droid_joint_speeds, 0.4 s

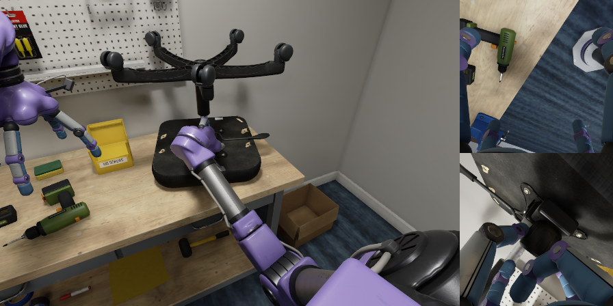R joints 25 13 97 3 -94 -23, 737 -495 157, 60 -59 -55, 70 71 0, 46, tips 0 -29 184, -26 0 113, 3 36 176, -65 0 179. L joints 91 -23 19 57 -143 141, 736 -37 320, 0 0 -100, -47 -88 0, 195, tips 0 110 179, 110 0 179, 0 -110 179, -110 0 179. Camera 87 -57 667, 62 -53 -57, -65 -76 0

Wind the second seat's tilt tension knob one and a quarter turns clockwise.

[0.50, -0.36, -0.77, -0.65, -0.58, 1.02, 0.84, 0.000, 0.000, 0.000, 0.000, 0.000, 0.000, 0.000, 0.000, 0.000, 0.000, 0.000, 0.000, -0.01, 0.00, 0.01, 0.01, -0.01, 0.01, 0.00, 0.000, 0.000, 0.000, 0.000, 0.000, 0.000, 0.000, 0.000, 0.000, 0.000, 0.000, 0.000]
